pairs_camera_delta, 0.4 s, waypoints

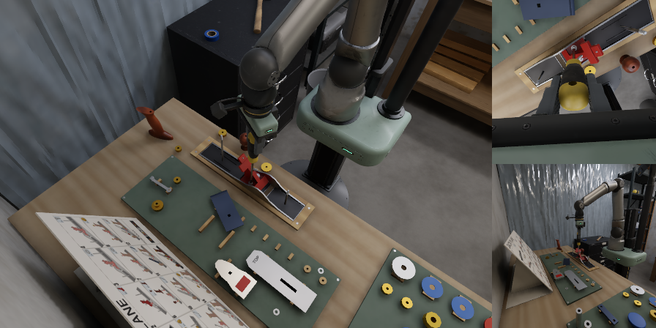R 21 -50 788, -2 57 82, -43 -75 51, 31. Base. Camera 1639, 3 -57 -82

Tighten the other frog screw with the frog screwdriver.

position x=+0 y=+2 z=-1 rotation rx=-1.3 ry=+28.5 rz=+40.6 grip=-9 | base forward=+0 left=+0 turn_left=+0.0
